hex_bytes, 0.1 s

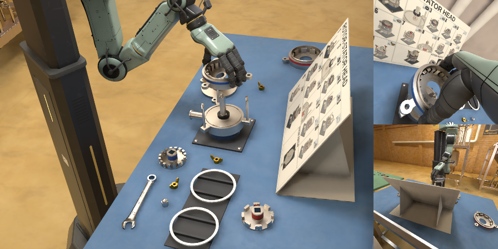R 29 897 1389, 3 100 -2, 72 -3 -69, 115, tips 19 -14 146, 27 132 144, 6 131 149, -16 124 146. Base. Camera 1110, -6 62 78, 100 9 0

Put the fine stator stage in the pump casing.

7B083E8197FD80E841096800800800800800800800800800800800800800800800
